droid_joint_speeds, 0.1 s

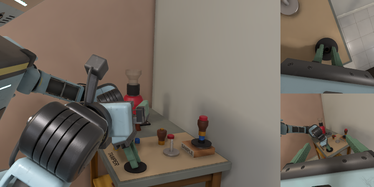R joints 66 22 -5 118 -82 76 -33, 481 -101 279, 14 99 -9, 99 -13 10, 110. L joints 86 42 -63 120 -131 91 56, 511 170 21, 39 -7 -92, -18 -98 0, 23. Torso joints 360. Base. Camera 546 -572 416, -3 97 -22, 100 4 2

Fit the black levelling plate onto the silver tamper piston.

[0.00, 0.00, 0.00, 0.00, 0.00, 0.00, 0.00, 0.00, 0.15, 0.04, 0.13, -0.09, 0.19, 0.10, -0.07, 0.88, 0.000, 0.000, 0.000, 0.00]
